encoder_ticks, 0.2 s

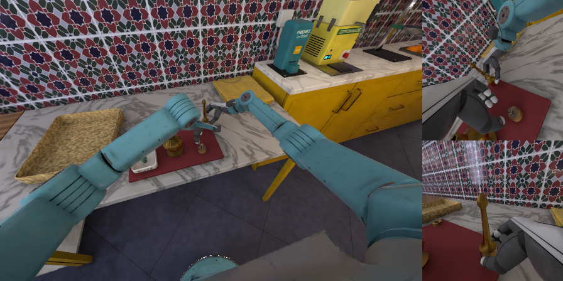R joints 62 20 -35 41 88 -53 -8, 678 -160 855, -11 69 -72, 98 17 2, 29, tips 15 24 124, 20 69 125, 3 68 125. L joints 71 -2 -67 80 28 -82 49, 547 -94 906, 0 1 -100, -94 34 1, 32, tips 15 -23 124, 21 -70 125, 4 -71 125. Torso joints 275. Base. Camera 155 -24 1327, 63 -20 -75, -30 -95 0
2759,2280,1649,2519,3047,1442,1958,29,15,24,124,20,69,125,3,68,125,2850,2027,1287,2959,2372,1112,2607,32,15,-23,124,21,-70,125,4,-71,125,275,0,0,2048

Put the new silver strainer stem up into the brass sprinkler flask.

2758,2281,1649,2520,3047,1442,1958,14,18,58,111,20,45,117,5,55,121,2866,2022,1216,2922,2390,1174,2654,32,15,-23,124,21,-70,125,4,-71,125,275,0,0,2048
